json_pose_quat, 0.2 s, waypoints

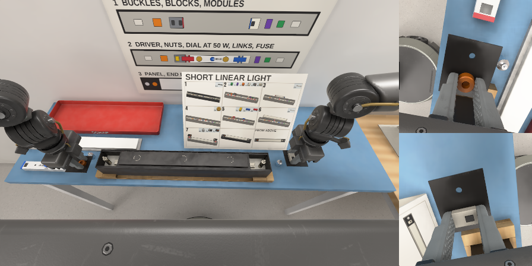R 385 -332 929, -1 0 -100, -100 3 1, 29. L 362 411 933, -1 0 -100, 100 -3 -1, 20. Base. Head 0 57. Camera 121 1 1497, 54 0 -84, 0 -100 0
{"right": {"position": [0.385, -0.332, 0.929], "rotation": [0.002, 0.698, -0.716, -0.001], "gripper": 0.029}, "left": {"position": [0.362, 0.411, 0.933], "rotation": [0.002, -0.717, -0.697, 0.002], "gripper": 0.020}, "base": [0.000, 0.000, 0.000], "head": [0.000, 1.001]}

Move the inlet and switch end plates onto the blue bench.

{"right": {"position": [0.388, -0.358, 0.909], "rotation": [0.002, 0.702, -0.712, 0.000], "gripper": 0.019}, "left": {"position": [0.360, 0.417, 0.904], "rotation": [0.001, -0.714, -0.701, 0.002], "gripper": 0.012}, "base": [0.001, 0.000, 0.000]}
